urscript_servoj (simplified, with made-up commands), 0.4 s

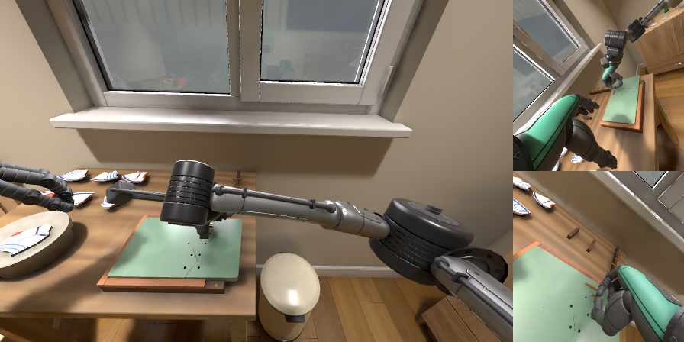R joints 90 15 -74 110 39 -105 89, 502 64 50, 0 6 -100, 99 -12 -1, 0, tips 17 38 106, 19 54 107, 7 45 63, -10 43 56, -22 42 51. L joints 14 63 36 120 111 -87 -30, 433 310 167, 13 -22 -97, -52 82 -26, 93, tips 15 8 124, 21 -101 126, 4 -101 126, -13 -102 122, -28 -102 104. Torso joints 120. Base. Camera 228 -9 388, 83 -9 -56, -9 -100 3
right: servoj([1.5717, 0.2543, -1.2953, 1.9167, 0.6862, -1.8308, 1.5484])
right: rq_move(255)
right: set_thumb([0.017, 0.038, 0.106])
right: set_index([0.019, 0.054, 0.107])
right: set_middle([0.007, 0.045, 0.063])
right: set_ring([-0.010, 0.043, 0.056])
right: set_little([-0.022, 0.042, 0.051])
left: servoj([0.2471, 1.1083, 0.6284, 2.0908, 1.9294, -1.5144, -0.5316])
left: rq_move(7)
left: set_thumb([0.015, 0.008, 0.124])
left: set_index([0.021, -0.101, 0.126])
left: set_middle([0.004, -0.101, 0.126])
left: set_ring([-0.013, -0.102, 0.122])
left: set_little([-0.028, -0.102, 0.104])
set_torso([0.120])
set_base([0.000, 0.000, 0.0000])

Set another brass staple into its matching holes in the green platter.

right: servoj([1.5572, 0.2517, -1.3102, 1.9150, 0.6741, -1.8248, 1.5535])
right: set_thumb([0.018, 0.041, 0.104])
right: set_index([0.019, 0.051, 0.105])
right: set_middle([0.007, 0.044, 0.064])
right: set_ring([-0.010, 0.044, 0.056])
right: set_little([-0.021, 0.042, 0.051])
left: servoj([0.2481, 1.1090, 0.6287, 2.0906, 1.9301, -1.5144, -0.5313])
left: rq_move(8)
left: set_thumb([0.015, 0.007, 0.124])
left: set_ring([-0.013, -0.101, 0.121])
